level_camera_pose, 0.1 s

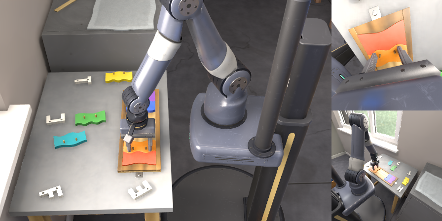R -93 1041 877, 0 100 0, -100 0 -3, 59. Base. Camera 1921, 0 70 71, 100 0 0
R477760469500600500400500497059 B500500500

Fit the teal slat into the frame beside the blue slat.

hold
